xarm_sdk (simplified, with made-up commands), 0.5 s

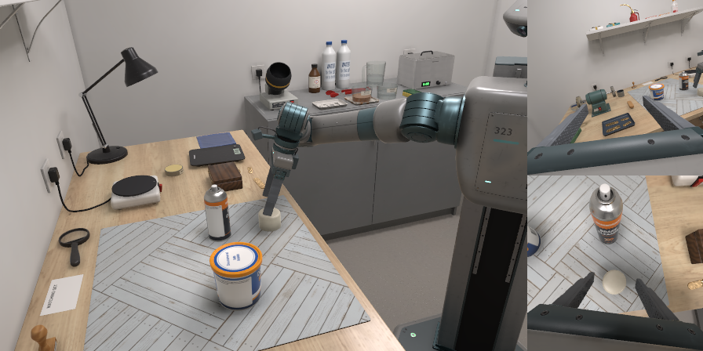R 278 -604 85, 15 -26 -95, -87 -50 0, 96. L 530 68 302, 57 -81 -13, -82 -56 -10, 128. Camera 1157 -93 662, -77 -46 -44, -49 87 -5
right.set_servo_cartesian([277.8, -603.5, 84.6, -180.0, -17.8, -60.2])
right.set_gripper_position(639)
left.set_servo_cartesian([530.0, 67.7, 302.4, -140.7, -80.6, -94.4])
left.set_gripper_position(850)

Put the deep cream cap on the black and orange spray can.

right.set_servo_cartesian([278.1, -603.6, 34.5, -179.9, -17.9, -60.1])
left.set_servo_cartesian([529.9, 67.5, 302.5, -140.6, -80.6, -94.5])
